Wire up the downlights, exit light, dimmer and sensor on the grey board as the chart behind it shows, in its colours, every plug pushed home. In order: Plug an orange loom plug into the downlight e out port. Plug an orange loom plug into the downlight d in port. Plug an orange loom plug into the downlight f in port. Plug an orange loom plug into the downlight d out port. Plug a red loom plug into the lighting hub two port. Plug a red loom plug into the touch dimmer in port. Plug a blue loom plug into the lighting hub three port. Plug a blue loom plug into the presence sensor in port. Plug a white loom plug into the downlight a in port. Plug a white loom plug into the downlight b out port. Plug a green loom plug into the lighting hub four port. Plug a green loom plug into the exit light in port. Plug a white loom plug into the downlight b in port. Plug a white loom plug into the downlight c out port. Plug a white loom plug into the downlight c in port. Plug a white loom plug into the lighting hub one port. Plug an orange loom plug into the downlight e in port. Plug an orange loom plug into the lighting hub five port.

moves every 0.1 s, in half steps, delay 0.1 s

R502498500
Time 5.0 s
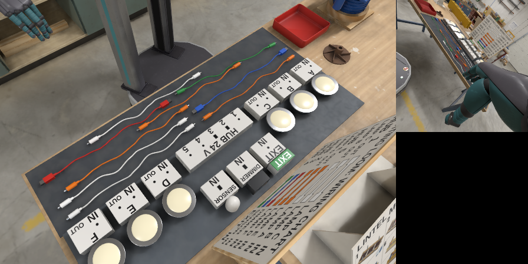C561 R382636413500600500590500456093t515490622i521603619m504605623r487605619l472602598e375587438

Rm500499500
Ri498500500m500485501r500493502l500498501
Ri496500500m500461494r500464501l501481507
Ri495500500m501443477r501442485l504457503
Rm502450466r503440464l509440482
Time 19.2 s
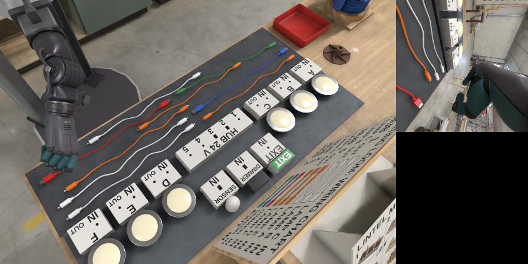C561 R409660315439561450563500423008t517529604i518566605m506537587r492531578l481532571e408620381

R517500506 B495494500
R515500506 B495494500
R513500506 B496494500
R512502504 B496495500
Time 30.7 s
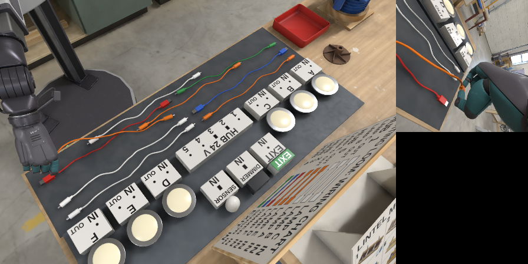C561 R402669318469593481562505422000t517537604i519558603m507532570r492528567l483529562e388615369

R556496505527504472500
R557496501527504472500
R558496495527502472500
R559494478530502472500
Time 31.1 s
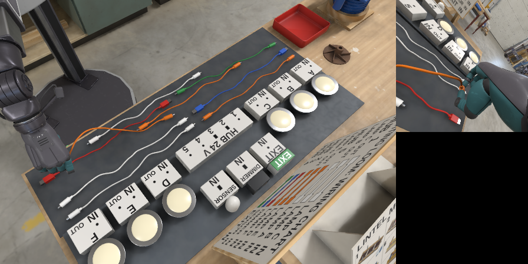C561 R415668320488599500562507422000t517537604i519558603m507532570r492528567l483529562e391612362

R560494462530504472500
R560494451527504472500
R562496445527504472500
R561496442527504472500
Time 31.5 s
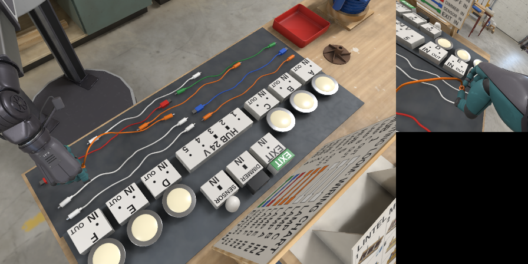C561 R428666314509597521562511422000t517537604i519558603m507532570r492528567l483529562e394611346

R559496441527504472500
R560502443527504472500
R558510447524504473500
R547524456521504478500
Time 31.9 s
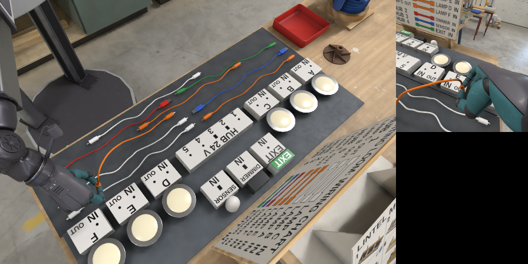C561 R441665302528588539563514424000t517537604i519558603m507532570r492528567l483529562e398615325

R535536468515504484500
R522538481509502489500
R511528490
R505518496503502499500
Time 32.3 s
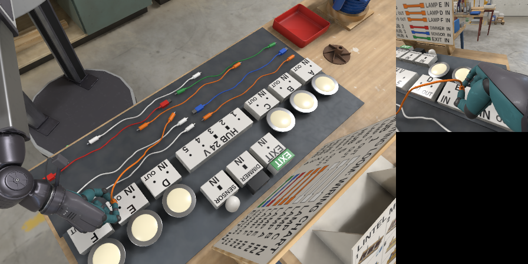C561 R449670295540578548564515424000t517537604i519558603m507532570r492528567l483529562e401624313

hold
R502502501500500500500
hold
hold
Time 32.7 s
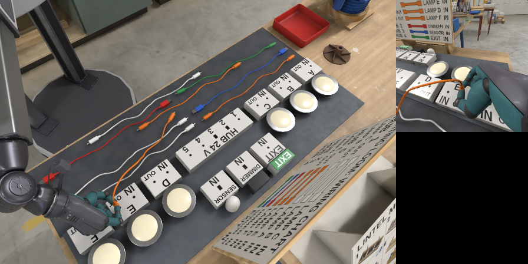C561 R450672295540577549563515424000t517537604i519558603m507532570r492528567l483529562e401627313

R502504501
R502510501499502497500
R503510502
R501508503
R502506501
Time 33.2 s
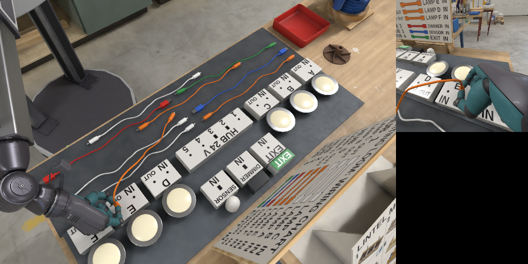C561 R450674295542577548563514424000t518537604i519558603m507532570r492528567l483529562e401629313

R502506501
R502508501
R500508500
R501508498
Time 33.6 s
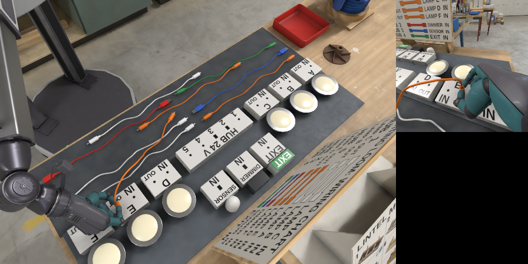C561 R450675295542577548563514423000t518536604i519558603m507532570r492528567l483529562e401630314

R503508499
hold
hold
hold
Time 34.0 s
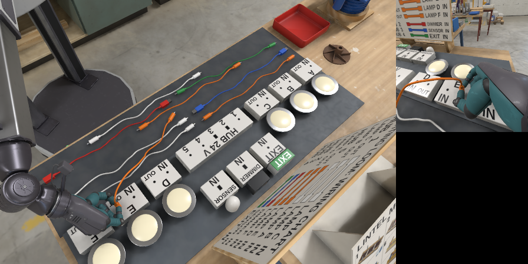C561 R450676295542577548563514423000t518536604i519557603m507532570r492528567l483529562e401630313

R502508501t500508496i501494497m499504515r499503509l500503507
R502512501t501515491i503488493m500502511r499502506l500502505
R503514499t502521486i504483488m500501504r499501500l500501500
R503514499m500499496r500499496l502500496
R503516502r500499496
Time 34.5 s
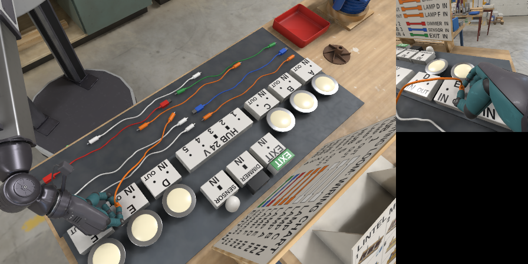C561 R450677295542577548563514423000t519536604i519557603m507534580r492530572l482531566e401631313

R503514502m500499496r500499496l502500496
R504512500m500499496r500499496l501500496
R504514500m500499496r500500496
R504516500m500500496r500500496l501500497
